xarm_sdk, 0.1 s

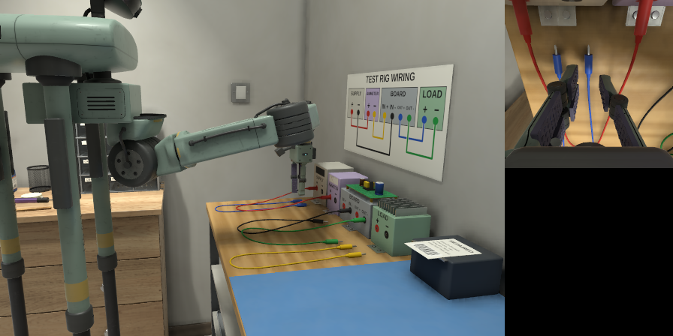R 696 262 884, 0 0 -100, 3 -100 0, 26. Base. Camera 343 -918 1194, 16 97 -19, 99 -16 0
arm.set_servo_cartesian([696.3, 262.0, 884.0, 180.0, 0.0, 2.0])
arm.set_gripper_position(183)
base.move(0.0, 0.0, 0.0)

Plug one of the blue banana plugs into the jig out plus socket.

arm.set_servo_cartesian([696.3, 262.0, 854.0, 180.0, 0.0, 2.5])
base.move(0.1, 0.0, 0.0)
